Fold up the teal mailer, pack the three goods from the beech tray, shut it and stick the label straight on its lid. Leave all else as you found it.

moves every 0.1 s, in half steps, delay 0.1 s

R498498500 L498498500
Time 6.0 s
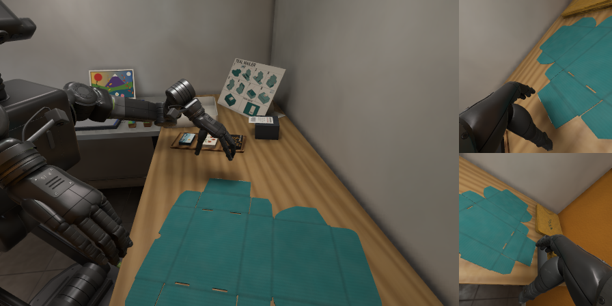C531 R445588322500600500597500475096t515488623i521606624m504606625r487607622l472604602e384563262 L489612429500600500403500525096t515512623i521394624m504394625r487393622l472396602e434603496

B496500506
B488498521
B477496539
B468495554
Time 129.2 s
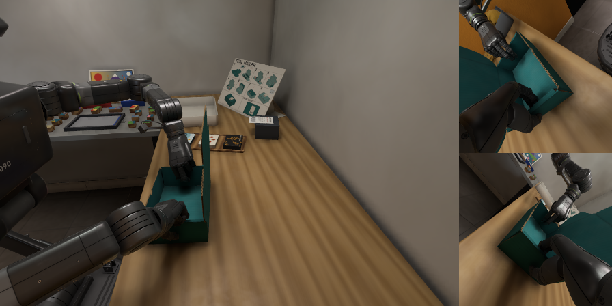C531 R467631362526594519492482598011t515539623i523564625m506564624r490542557l478541553e400587280 L464629424525594521491480598009t514462623i523438623m506438622r490457556l478458551e412576502

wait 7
Lt505472486i500503499m499507498
hold
L500504498496500500500t504477490i500501500m499504499
L500504500482504500500t503483493i500498501m500502500
L498502502470508498500t502487495i501496501m500500501
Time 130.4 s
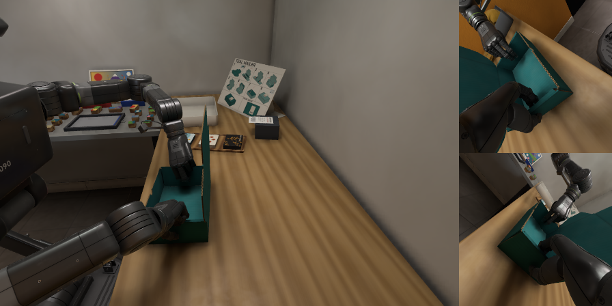C531 R467631362526594519492482598011t515539623i523564625m506564624r490542557l478541553e400587280 L464629424525595519491482598010t514462623i523437623m506438623r490457556l478458551e410577504

L498502502462512499500t502490496i501496501m500498501
L498502502460512499500t502492498
L500502502460512501500t502494498i499500500m500499501e466530526
L500502502460510499500
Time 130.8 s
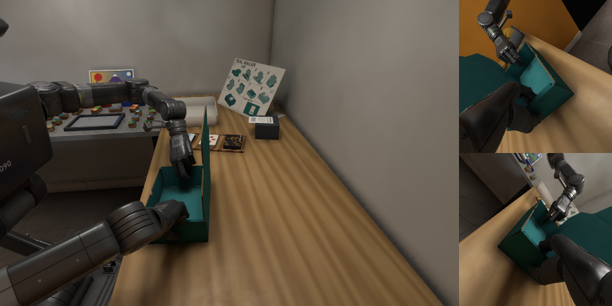C531 R467631362526594519492482598011t515539623i523564625m506564624r490542557l478541553e400587280 L464629424527596493498507600014t514463623i524433625m506434624r490457556l478458551e403583510

L500502502460510499500t501494498
L500504502464510499500t501495499i501500500
L500504500478506500500i501500500m500501499
Lt501495499
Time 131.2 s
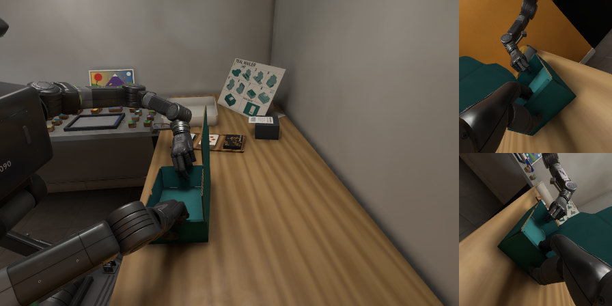C531 R467631362526594519492482598011t515539623i523564625m506564624r490542557l478541553e400587280 L464629424526591469505531595016t515464623i523432625m506433625r490457556l478458551e398590513

Lr499500501l500500501
Lt501495499
Lr500500501
Lm500501500
hold
Lt501496499
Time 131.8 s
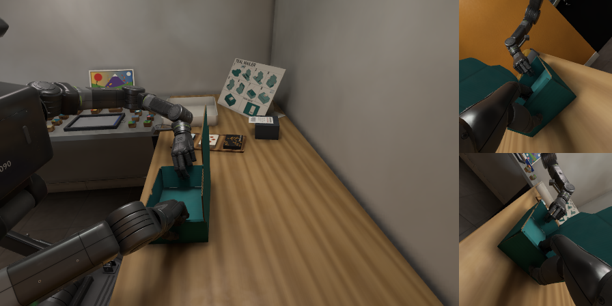C531 R467631362526594519492482598011t515539623i523564625m506564624r490542557l478541553e400587280 L464629424526591467505533594017t515464624i524431625m506433625r490457557l478458551e398590513

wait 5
L500510496502500500500t501493498i499502499m500502499r500500501l501500501
L500516496504500500500t502485495i499506499m500506498l501501501
L498520494506498500500t503478491i499510497m500510496
L498526494508498502500r500500499
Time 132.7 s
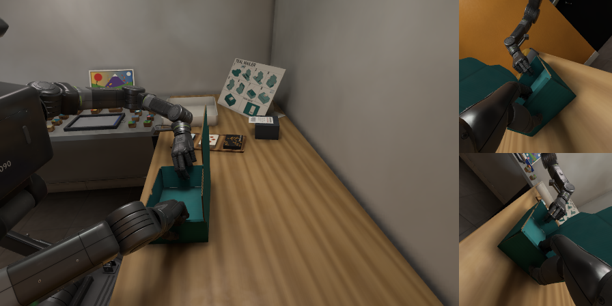C531 R467631362527595519492482598011t515539623i523564625m506564624r490542557l478541553e400587280 L465630424527591469505531595013t515463623i523434624m506435624r490457557l478459552e398590513

L498530494510498502500t503478491i499507498l500499499
L498532494512498504500m500507497
L498536494512498506500
L498540494512498508500
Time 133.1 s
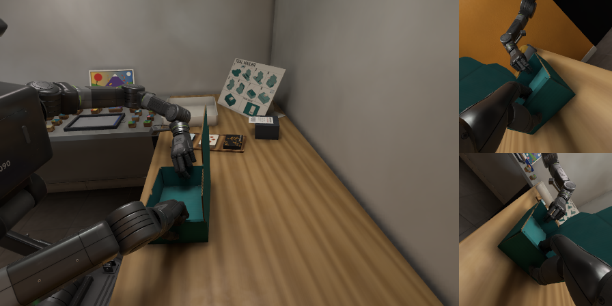C531 R467631362526595519492482598011t515538623i523564625m506564624r490542557l478541553e400587280 L465630425529592475503525597009t515461623i523437623m507438623r490456557l478458551e399588512

L498544494512498508500
L498546492512498508500t502480492m499505498
hold
L498544494504500508500
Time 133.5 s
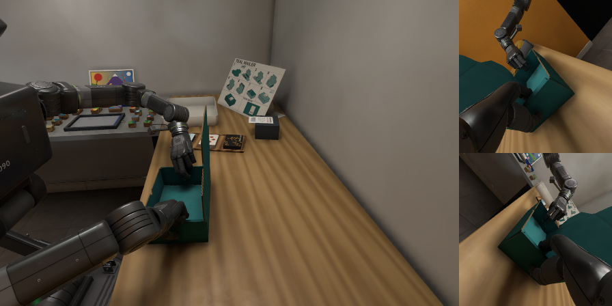C531 R466631362526595519492482598011t515538623i523564625m506564624r490542558l478541553e401587280 L465631425530594483501518598005t515460622i522440623m506440623r490456556l478458551e401586511

hold
hold
hold
hold
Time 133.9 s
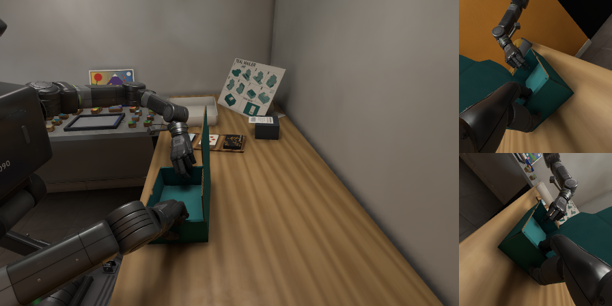C531 R466631362526595519492482598011t515538623i523564625m506564624r490542558l478541553e401587280 L465631425530594483501517598005t515460622i522440623m506440623r490456557l478458551e401586511

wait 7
Lt502486495i500499501m500501500
Lt502489496i500497501m500499500
Lt502492498i501496501m500498501
Lt501494499i501496501m500498501
Lt501495499i501497501m500497501
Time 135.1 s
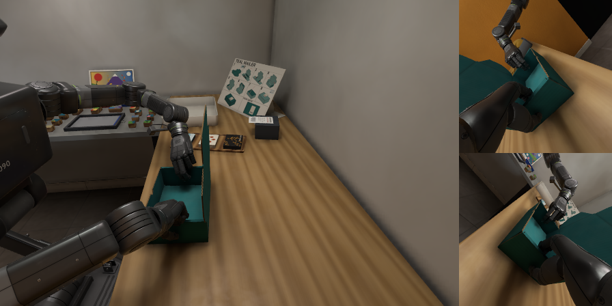C531 R466631362526595519492482598011t515538623i523564625m506564624r490542558l478541553e401587280 L465631424530594483501517598009t515462623i523437624m506439623r490456556l478458551e401586511

Lt501495499i500497501
hold
Lt501495498m500499500
Li500499500
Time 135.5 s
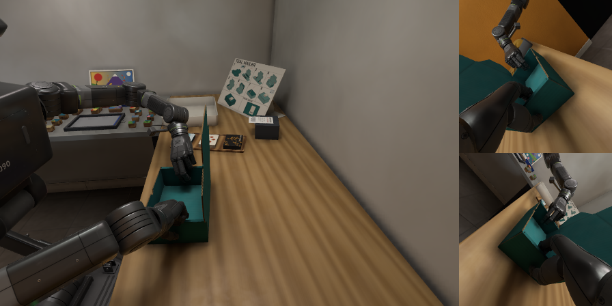C531 R466631362526595519492482598011t515538623i523564625m506564624r490542558l478541553e401587280 L465631424530594483501518598015t515465624i523433625m506436624r490457555l478458551e401586511

Lt501495499r500501502l501501501
Lt501495499
Lm500499501r500501503
Ll500500501
Lm500499500
Ll500500501
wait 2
L496528498r499501503
L496518498e506498496
L496516498t501496499e508498494
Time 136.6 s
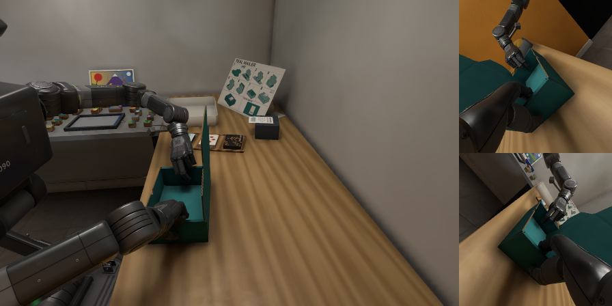C531 R466631362526595519492482598011t515538623i523564625m506564624r490542558l478541553e400587280 L465631424530594483501518598016t515464624i523433625m506435624r490458556l478459553e401586511

Lt501495499m500501500e506500496
hold
Lr500500502
hold
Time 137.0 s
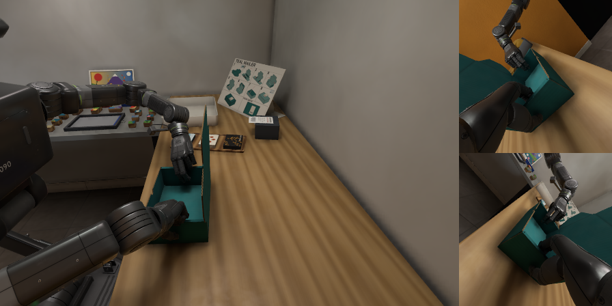C531 R466631362526595519492483598011t515538623i523564625m506564624r490542558l478541553e400587280 L465631424528594483501517598014t514464624i523434625m506436624r490458557l478459553e401585511

hold
hold
hold
Li500501500
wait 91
R498506504 L498506496
R500496506t501508498i500497499m500498499 L498498496t502490497i500502500m500503500l501500501
R500494508t502514495i500494498m500494498 L498496496t502484494i499506498m500506498l501500500
Rt502517493i499493498m500493497r500500499l500500499 Lt503481493i499507498m500507498r500499500l500500499
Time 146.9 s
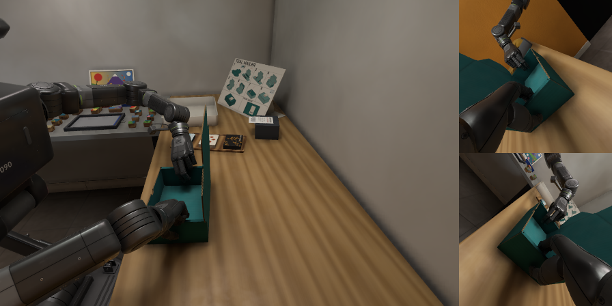C531 R467631362525595518492483598009t515538623i523562624m506561623r490542558l479541553e401586280 L465631424527595484500517599011t515463624i523436625m506438624r490458558l478459553e401585511

R496488506t502517493m500495498 L496492496t502480493m500505498r500499499l500499498
R494484504t502517494r499501498l500501498 L494488492t502481493r500499498
R488484496500504500500 L496486488498504500500m500503499
R480490490500508500500 L496488482498508500500
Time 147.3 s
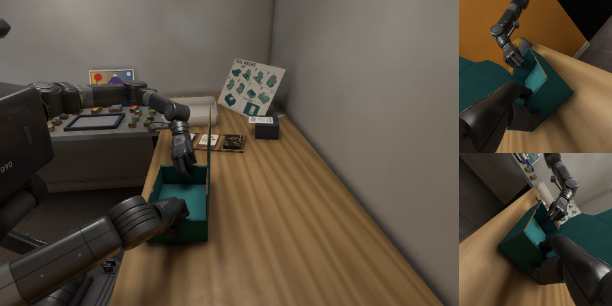C531 R466629362525595517493484598006t515539623i522559623m506560623r490543557l478542551e400585280 L465629424527595484501516599006t515461624i522440623m506441623r490457556l478458552e401584511

R474496484502510500500t502517493r500500499 L498492474498512500500i500502500
R472498482502510500500 L498496470500514500500
R482498490 L498498476l500500499
hold
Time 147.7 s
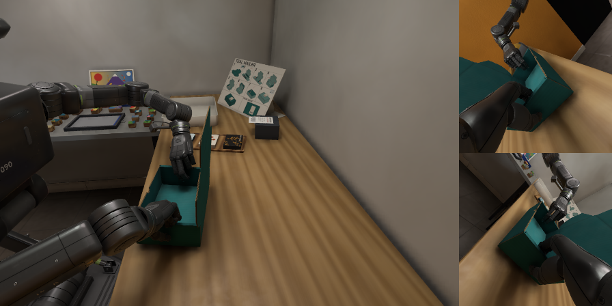C531 R462629358526595516500484599006t515539623i522560623m506560623r490543556l478542551e395584275 L465629420525595483508516598006t515461624i523440624m506441623r490457556l478458551e405585508

R496496506
hold
hold
B504501501
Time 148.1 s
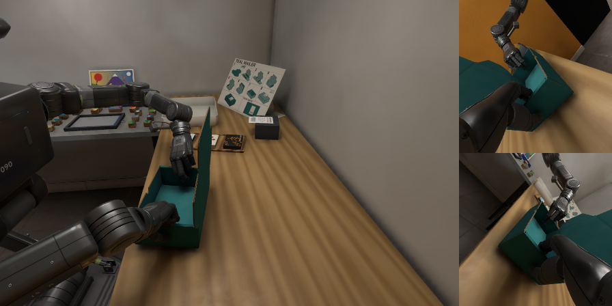C531 R462629358526595516500484599006t515539623i522560623m506560623r490543556l478542551e395584275 L465629420525595483508516598006t515461624i523440624m506441623r490457556l478458551e405585508

B515504502
B529508504
B542512506
B548514508
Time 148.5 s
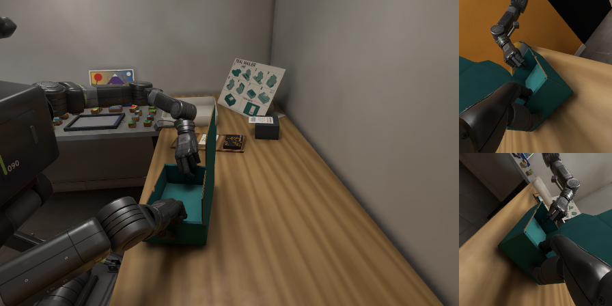C531 R471628361526595516499484599006t515539623i522560623m506560623r490543556l478542551e407584278 L474628424526595483507516599006t515461624i523440624m506441623r490457556l478458551e414585511

R504500510500500500500 B547514507
B539511506
Rt501517493 B525507504
Ri500498499
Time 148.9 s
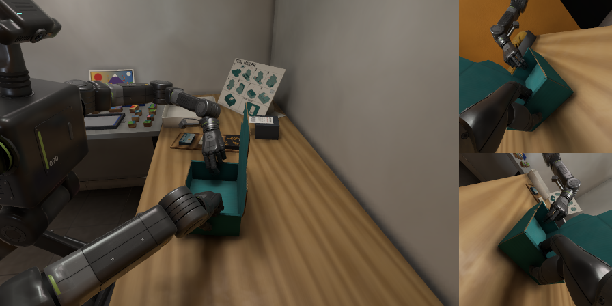C531 R490629369525596516497484599006t515539623i522560623m506560623r490543556l478542551e425584283 L492630431525595483505516599006t515461624i523441624m506441623r490457556l478458551e428585517

R490492502
hold
Lt501483493
hold
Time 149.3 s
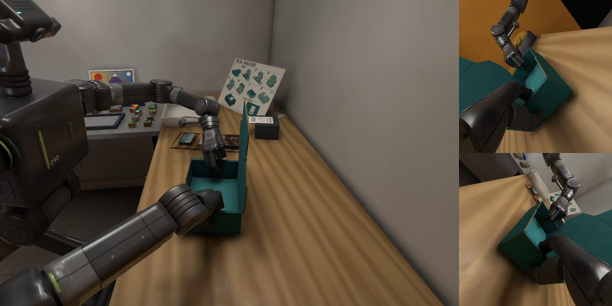C531 R488628368526595516497484599006t515539623i523560623m506560623r490543556l478542551e425584283 L490628431526595483505516599006t515461624i523441624m506441623r490457556l478458551e428585517

hold
hold
hold
R496498506 L494500494
